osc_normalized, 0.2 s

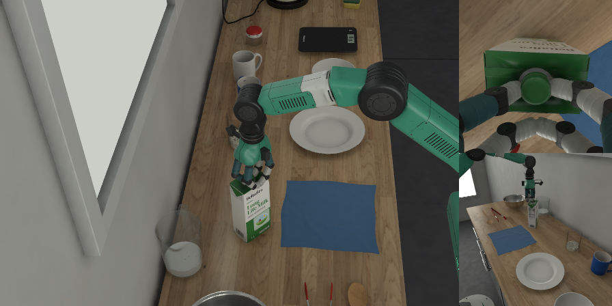R 655 -81 204, 2 -1 -100, -64 -77 0, 19, tips 17 -17 145, 18 18 145, -18 5 141, -18 -5 142. Camera 500 1141 1404, 13 -74 -67, -99 -11 -6

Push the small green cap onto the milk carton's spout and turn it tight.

[0.009, 0.003, 0.000, -0.007, 0.000, -0.086, 0.93, 0.000, 0.000, 0.000, 0.000, 0.000, 0.000, 0.000, 0.000, 0.000, 0.000, 0.000, 0.000]
